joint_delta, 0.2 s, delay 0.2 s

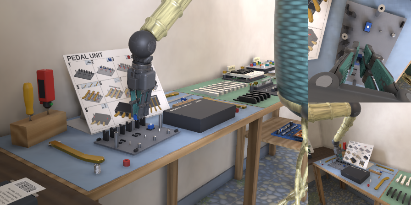R joints 103 21 46 108 -99 -53 -5, 674 -45 90, 12 -8 -99, -99 -6 -12, 13. Torso joints 804. Camera -124 826 432, 62 -74 -26, -76 -65 0

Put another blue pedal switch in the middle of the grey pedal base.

R469487491481468518518495
